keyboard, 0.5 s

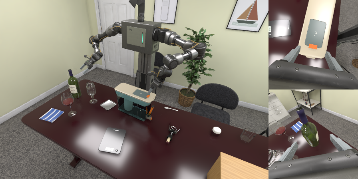R -548 693 1333, -69 58 -44, -53 0 85, 110. L 146 631 894, -36 91 21, 52 1 86, 85. Base. Camera 1722, 1 57 82, 100 -2 0

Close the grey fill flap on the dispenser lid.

L> d16 r53 s9 z25
